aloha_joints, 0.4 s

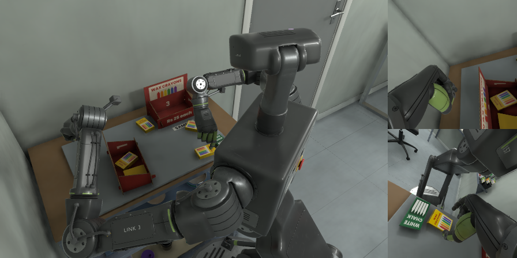R joints 61 59 -69 120 112 -88 -90, 292 -184 81, 6 8 -100, -83 55 0, 38, tips 15 10 124, 15 84 125, 6 43 74, -10 40 66, -21 39 60. L joints 64 36 -43 107 45 -91 47, 558 150 228, 13 -13 -98, -99 5 -14, 0, tips 21 -44 80, 17 -47 124, 6 -44 74, -10 -40 66, -22 -38 60. Torso joints 405. Base. Camera -108 555 902, 39 -63 -67, -85 -53 0
[1.123, 0.624, -0.750, 1.876, 0.779, -1.580, 0.825, 0.00, 0.021, -0.044, 0.080, 0.017, -0.047, 0.124, 0.006, -0.044, 0.074, -0.010, -0.040, 0.066, -0.022, -0.038, 0.060, 1.068, 1.028, -1.196, 2.089, 1.962, -1.536, -1.577, 0.40, 0.015, 0.010, 0.124, 0.015, 0.084, 0.125, 0.006, 0.043, 0.074, -0.010, 0.040, 0.066, -0.021, 0.039, 0.060, 0.405, 0.000, 0.000, 0.000]

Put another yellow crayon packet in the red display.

[1.123, 0.624, -0.750, 1.876, 0.779, -1.580, 0.825, 0.00, 0.021, -0.044, 0.080, 0.017, -0.048, 0.125, 0.006, -0.044, 0.074, -0.010, -0.040, 0.067, -0.022, -0.038, 0.060, 0.988, 0.983, -1.242, 2.038, 1.867, -1.493, -1.647, 0.38, 0.015, 0.013, 0.124, 0.015, 0.081, 0.125, 0.006, 0.043, 0.074, -0.010, 0.040, 0.066, -0.021, 0.039, 0.060, 0.405, 0.000, 0.000, 0.000]
